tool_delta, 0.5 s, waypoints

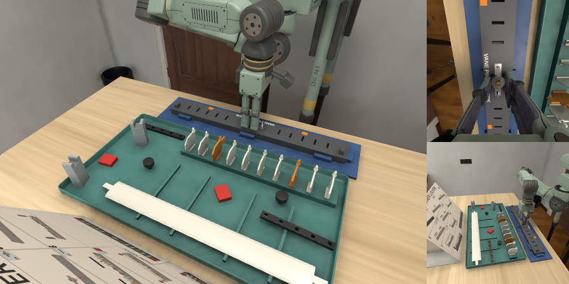R 93 421 556, 0 100 0, -45 0 -89, 26. Base. Camera 468, -2 67 74, 100 2 0

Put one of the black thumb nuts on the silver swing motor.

R500500500500500500510 B500500500
